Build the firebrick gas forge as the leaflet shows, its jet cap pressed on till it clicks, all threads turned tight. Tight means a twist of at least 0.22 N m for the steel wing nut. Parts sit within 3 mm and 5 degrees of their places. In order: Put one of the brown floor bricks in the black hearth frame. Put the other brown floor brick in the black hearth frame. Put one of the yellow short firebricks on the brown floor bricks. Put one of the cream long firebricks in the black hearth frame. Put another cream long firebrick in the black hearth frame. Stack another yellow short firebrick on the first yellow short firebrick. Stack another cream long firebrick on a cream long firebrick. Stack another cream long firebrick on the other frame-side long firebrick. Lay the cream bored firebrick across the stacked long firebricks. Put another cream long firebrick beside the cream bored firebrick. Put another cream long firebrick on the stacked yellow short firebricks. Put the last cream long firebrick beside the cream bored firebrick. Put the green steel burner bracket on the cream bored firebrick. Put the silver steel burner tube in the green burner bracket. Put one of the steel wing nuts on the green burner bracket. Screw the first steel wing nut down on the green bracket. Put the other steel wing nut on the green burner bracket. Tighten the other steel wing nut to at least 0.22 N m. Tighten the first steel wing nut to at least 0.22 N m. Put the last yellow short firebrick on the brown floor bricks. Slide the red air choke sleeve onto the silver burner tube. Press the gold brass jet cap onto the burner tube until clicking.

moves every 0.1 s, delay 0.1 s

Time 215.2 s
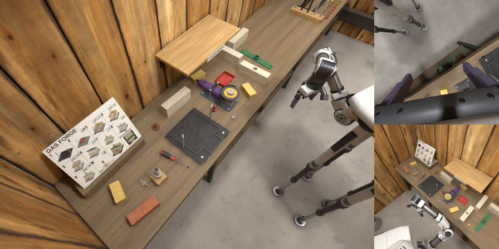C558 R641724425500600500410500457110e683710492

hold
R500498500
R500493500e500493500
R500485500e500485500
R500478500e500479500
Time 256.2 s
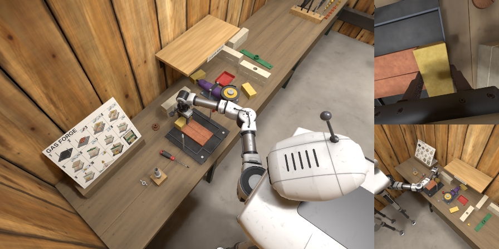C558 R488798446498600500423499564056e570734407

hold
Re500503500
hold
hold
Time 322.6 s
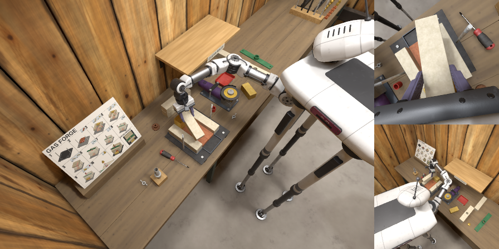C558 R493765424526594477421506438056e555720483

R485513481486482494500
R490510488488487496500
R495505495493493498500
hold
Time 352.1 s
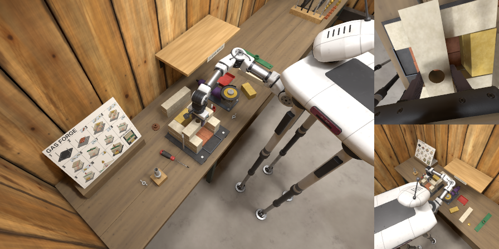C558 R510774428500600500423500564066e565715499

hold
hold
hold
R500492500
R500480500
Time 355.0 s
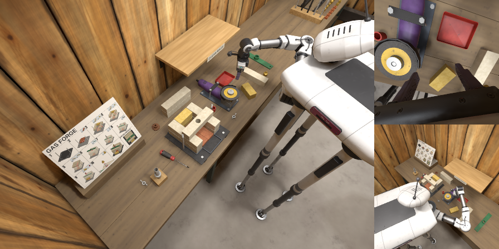C558 R581770525496600502523499597080e674719528

R531513541500513499500
R531513541500513499500
R531513541500513499500
R530514542500514499500
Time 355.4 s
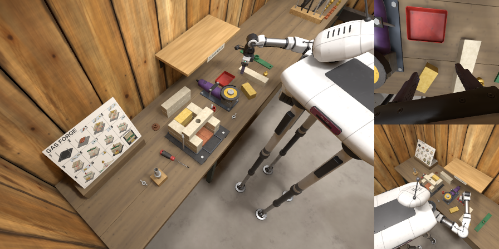C558 R594775543497600501541500591080e684722523

R529515540499514499500
R527514536499513499500
R523513528500512499500
R517512519500511499500
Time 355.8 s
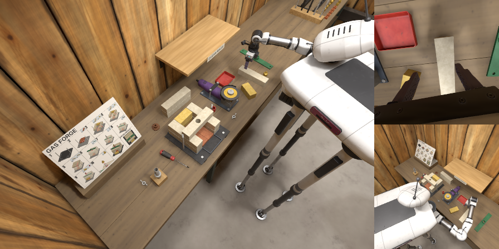C558 R606781559499600500559500581080e688725520

R511509510500507499500
hold
hold
hold
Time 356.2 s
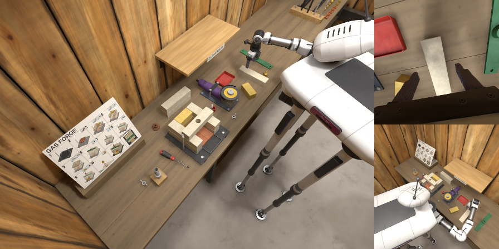C558 R609784561500600500564500577080e689726520

R500500500
R502503498e502505499
R512515489
R521527481500501500500
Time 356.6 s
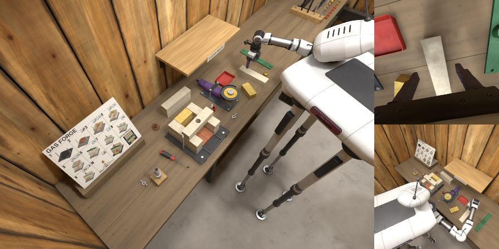C558 R611786559500600500563500577080e691728518

R521534481
R514535487
R507530493
R502521498
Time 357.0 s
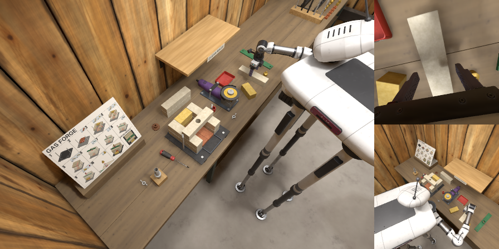C558 R617800554500600500564500577080e698734513

R500510499
R500503500
hold
R500500500500500500463
hold
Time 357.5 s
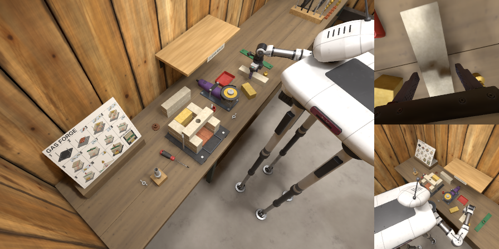C558 R617803553500600500564500577080e698736513

hold
hold
hold
hold
hold
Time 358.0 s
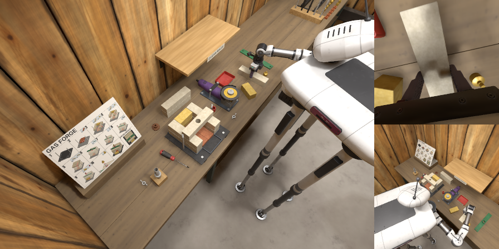C558 R617803553500600500564500577056e698736513

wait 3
R500491500
R500482500500499499500
R502468501500495499500
R504457502501491498500
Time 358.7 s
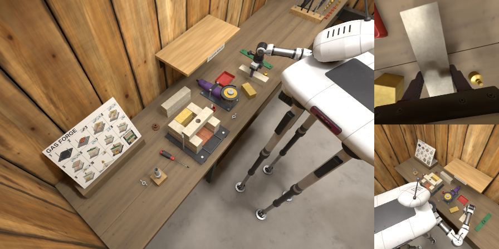C558 R617798553501600500563500578056e698732513

R507451504502486497500e500476498
R508450504502483497500
R510453505502482497500
R511456505502481496500
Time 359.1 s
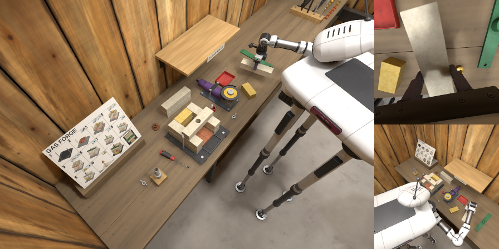C558 R620778555504600503545496589056e698721511

R511459505501481496500
R511460505501482496500
R512463506502483495500
R511467505502484495500
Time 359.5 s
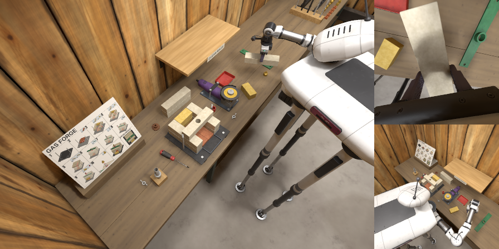C558 R625761557509599507518492598056e698713509

R509473505501487496500
R507480504501490498500e499486495
R504489502500495499500e500488495
hold
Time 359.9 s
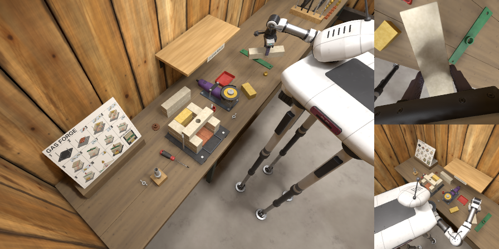C558 R629751559512599510499490599056e698707507

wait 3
R500498499
hold
hold
R500499499
B499504505
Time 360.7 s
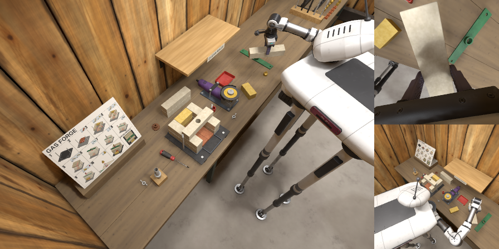C558 R629751559512599510499490599056e698707507

B496511512
B493518521
B491525529
B489531537
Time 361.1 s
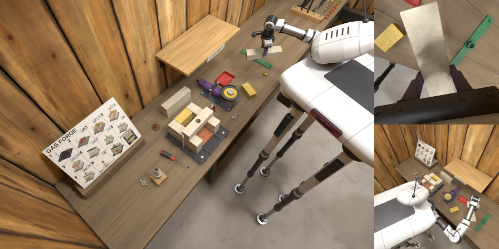C558 R618751553511599510495490599056e687707503

B487535542
B485538545
B485539546
B485539546
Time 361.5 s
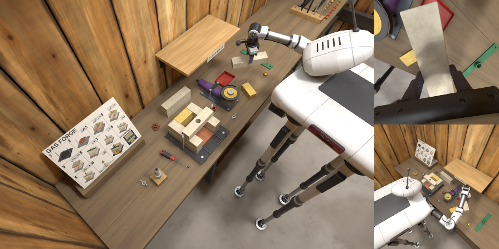C558 R589751532510599512483490598056e663707491

B486537544
B487534541
B489529535
B491523528
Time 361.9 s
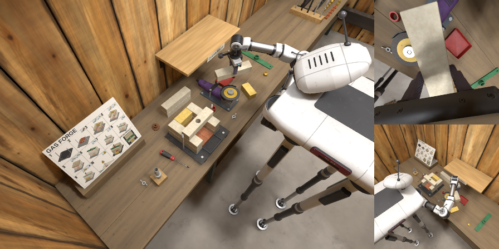C558 R562751508509599513470490595056e642707477

B494517520
B496509511
B499504505
B500506507
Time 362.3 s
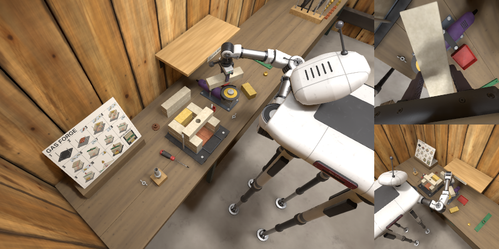C558 R552751497508599514465490593056e635707472

B501512514
B500520522
B500528529
B499533535
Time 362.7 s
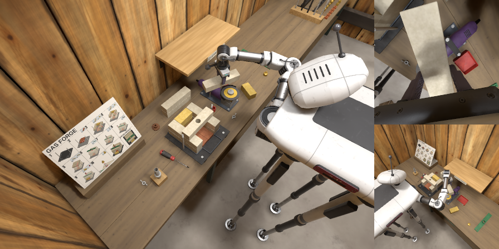C558 R542751488507599514461490592056e623707465

B499537539
B499539542
R501498500501500500500 B500540544
R500498500 B499540544
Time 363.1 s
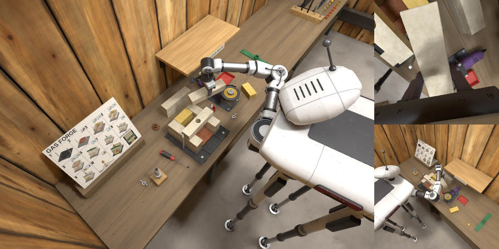C558 R517751462505599515450490586056e600707449

B499538542
B499535538
B500531533
B500525528
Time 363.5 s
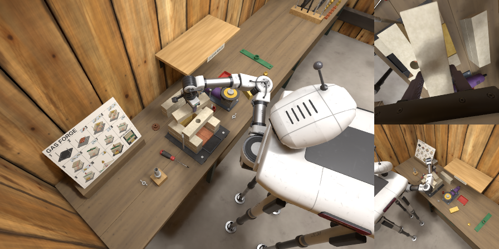C558 R496751433504599516440489580056e581707431

B500519521
B500512513
B500505505
hold
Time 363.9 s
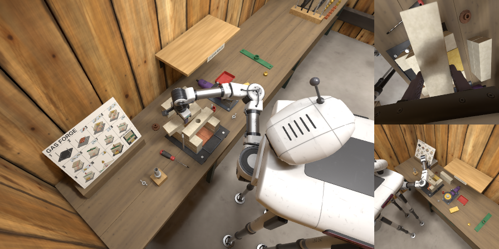C558 R487751419503599516436489576056e574707424

hold
R504498513498498500500
R506498525496495501500
R510504537494491501500
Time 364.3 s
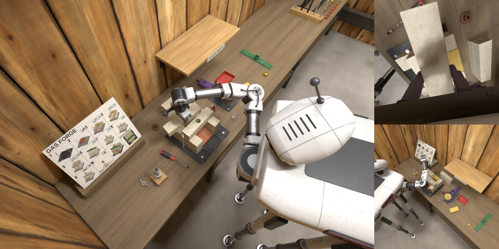C558 R488751423502599514434491575056e576709424

R511511541493489501500e515513501
R513522534493491501500e516508499
R514528523494494501500e516510499
R512528512496497500500
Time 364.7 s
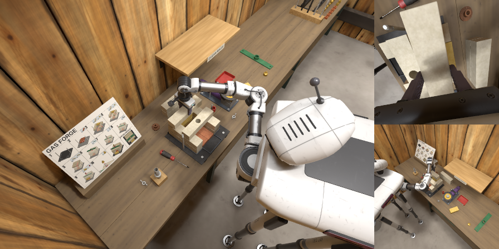C558 R493758438499600504425497566056e583714424

R509523504497499500500
R504513499
hold
hold
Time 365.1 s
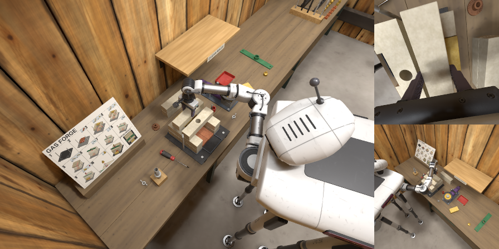C558 R496767440499600500424499565056e585718425

hold
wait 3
R500497499
hold
hold
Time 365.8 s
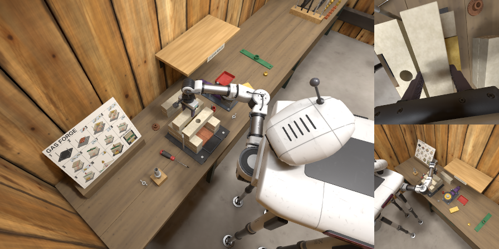C558 R496767440499600500424499565056e585718425

hold
R500504500500499499500
R500510500
R499511500499499499500
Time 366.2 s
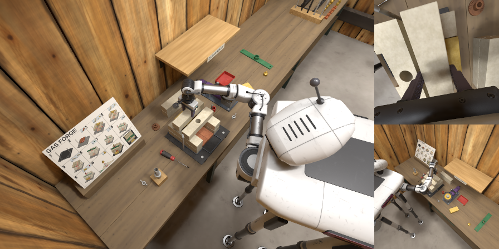C558 R496769440500600500423500564056e584719425

R500509500
R500507500
R500507500
R500504500
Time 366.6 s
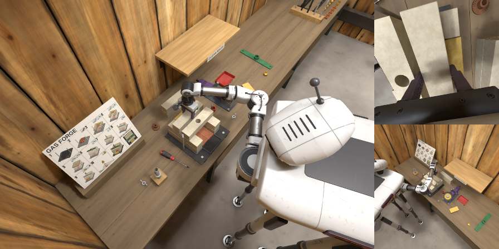C558 R496773440501600499423501564056e584721425

hold
hold
R500501499500500500510
R500501499500500500508
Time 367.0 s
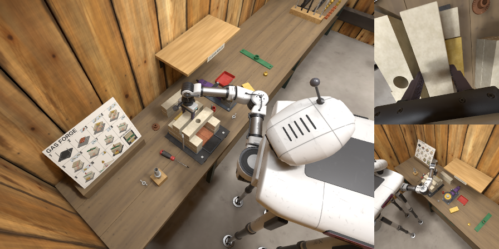C558 R496773440500600500423500564056e584721425

hold
hold
hold
hold
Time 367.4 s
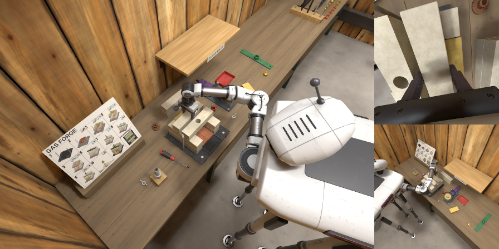C558 R496773440500600500423500564064e585721425

hold
hold
R501498501498500497500
R500495501493500491500
R500492501489500488500
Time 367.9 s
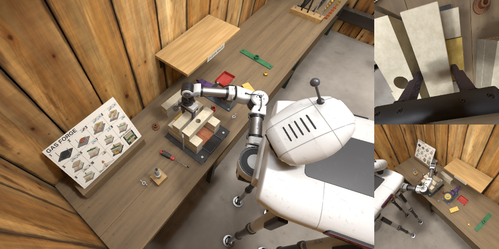C558 R496773440503600497423505563064e581720426

R500491501488500487500e469484502
R502492499491500490500e478479499
R505495496e493481497
R507499494e505489497
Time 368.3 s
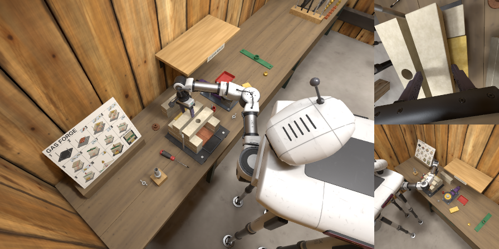C558 R496770440519597483425526561064e572713426

R509500493e508490497
R508501493e507491497
R506500495500500499500
R504500497
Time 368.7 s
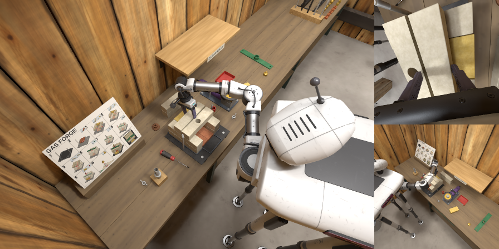C558 R499770437519597483425526561064e575710425

hold
hold
hold
R499490500
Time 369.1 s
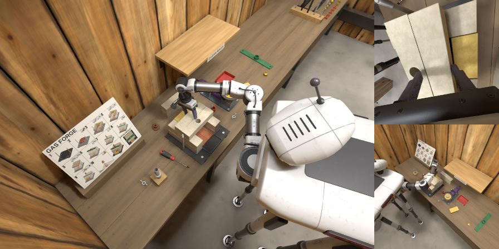C558 R500770437520597483425526561064e576710425

R497481503
R489482512505500499500
R480491521510500497516
R471498529514500496500
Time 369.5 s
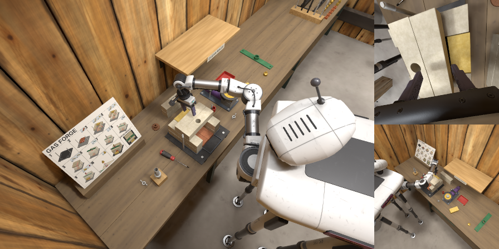C558 R495763441522597490426523563064e570706424

R466502534515500496500
R464505536515500496500
R463507536515500496500
R463510536516500496500
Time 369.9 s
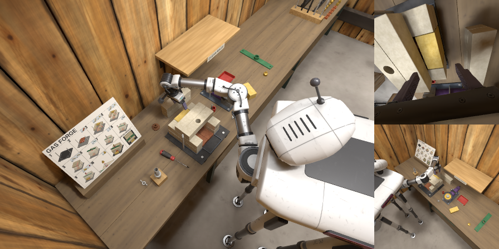C558 R480765456528596510427514567080e550706423

R465513535516500496500
R468515533514499497500
R473515530513499497500
R481513525512500497500
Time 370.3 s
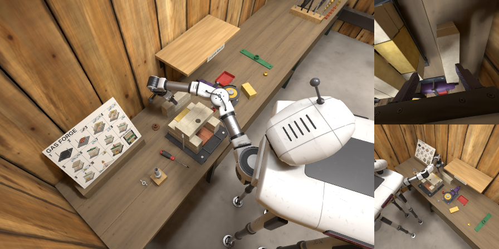C558 R467770469533590529428504569080e531712419

R488512519509500498500
R494507511505499499500
R498503504502499500500
hold
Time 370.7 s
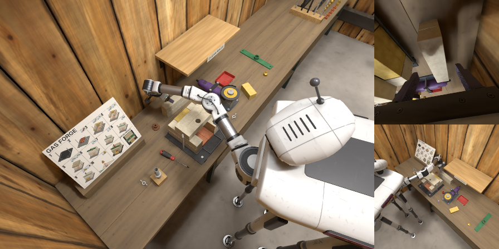C558 R463773475534587536427500569080e525715417

hold
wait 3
R500501500
hold
hold
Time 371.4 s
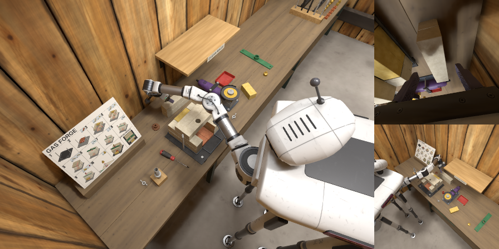C558 R463774475534587536427500569080e526715417

hold
R511509511
R522519522
R527528526
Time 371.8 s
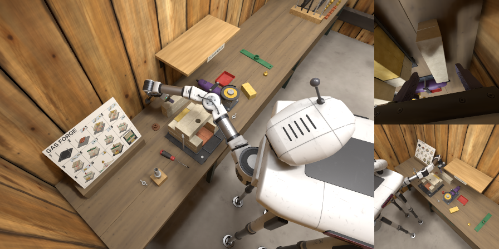C558 R466776478534587536427500569080e529717419

R522531522
R516528516
R511521511
R505512505
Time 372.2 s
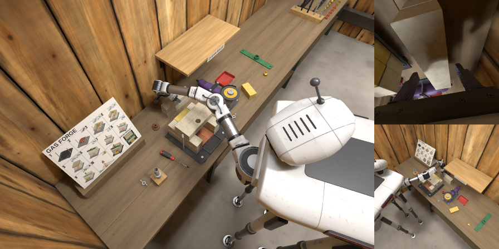C558 R475788486534587536428500569080e533722422

R501504502
R500500500
R500500499500500500463
hold
hold
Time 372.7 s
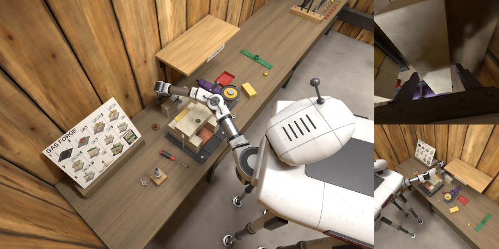C558 R476790487534587536427500569080e533723422

hold
hold
hold
hold
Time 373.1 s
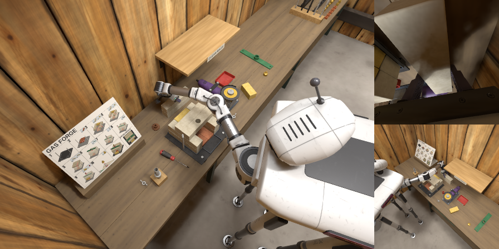C558 R476790487534587536427500569056e533723422

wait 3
R500491500
R500482499
R502470494
R504463485501499500500
